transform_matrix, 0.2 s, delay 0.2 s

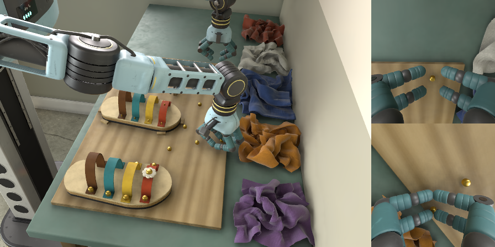R 598 -84 9, 0 0 -100, -86 50 0, 0, tips 19 -7 108, 19 7 108, -19 9 109, -19 -8 109. L 562 309 33, 0 0 -100, 100 0 0, 20, tips 18 18 109, 19 -18 109, -19 -18 109, -19 18 109. Base. Camera 569 -697 663, -7 72 -69, 99 14 4
right matrix: -0.502 -0.865 0.000 0.598 -0.865 0.502 -0.002 -0.084 0.002 0.000 -1.000 0.009; gripper: 0.000; thumb: 0.019 -0.007 0.108; index: 0.019 0.007 0.108; middle: -0.019 0.009 0.109; ring: -0.019 -0.008 0.109
left matrix: 0.000 1.000 0.003 0.562 1.000 0.000 -0.001 0.309 -0.001 0.003 -1.000 0.033; gripper: 0.020; thumb: 0.018 0.018 0.109; index: 0.019 -0.018 0.109; middle: -0.019 -0.018 0.109; ring: -0.019 0.018 0.109
base: 0.000 0.000 0.000

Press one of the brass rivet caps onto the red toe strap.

right matrix: -0.377 -0.926 0.000 0.556 -0.926 0.377 0.000 -0.081 0.000 0.000 -1.000 0.038; index: 0.019 0.006 0.108; middle: -0.019 0.007 0.108; ring: -0.019 -0.006 0.108
left matrix: 0.000 1.000 0.004 0.562 1.000 0.000 0.000 0.309 0.000 0.004 -1.000 0.033; gripper: 0.021
